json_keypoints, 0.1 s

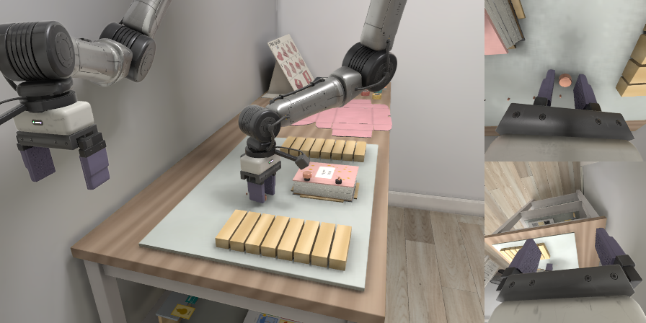R 580 -222 1005, 0 0 -100, 0 -100 0, 94. L 209 -47 800, 1 0 -100, 96 -27 1, 35. Base. Camera 949 199 1224, -85 -34 -40, -34 94 -6
{"right": {"points": [580.0, -222.1, 1125.4, 580.0, -165.2, 1005.3, 580.0, -279.2, 1005.4]}, "left": {"points": [207.9, -47.2, 919.8, 235.1, -54.1, 800.0, 182.4, -39.3, 799.7]}, "base": [0.0, 0.0, 0.000]}

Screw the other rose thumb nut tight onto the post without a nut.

{"left": {"points": [207.9, -47.2, 914.9, 218.3, -49.4, 795.0, 199.1, -44.0, 794.8]}, "base": [-0.2, 0.0, 0.000]}
